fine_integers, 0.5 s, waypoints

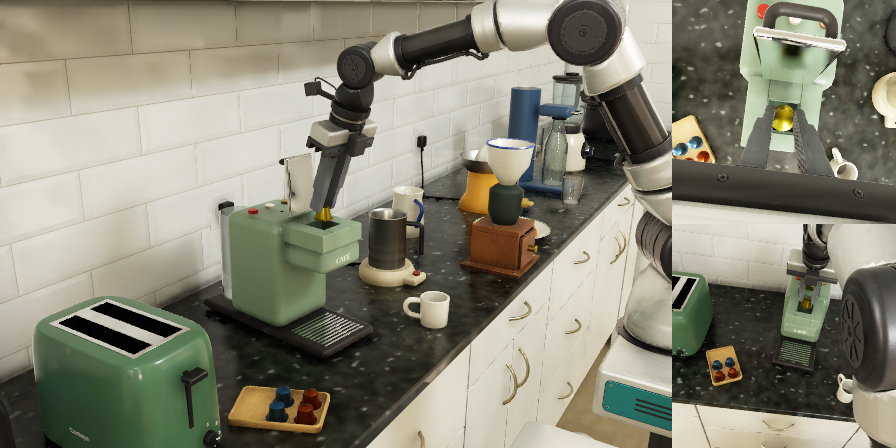R 615 106 281, 34 -5 -94, -14 -99 0, 24. Camera -74 1091 631, 53 -79 -31, -83 -56 0
61483,10640,28051,30588,-2096,5400,2412

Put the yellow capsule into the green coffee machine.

61525,10676,25636,30587,-2091,5414,2200
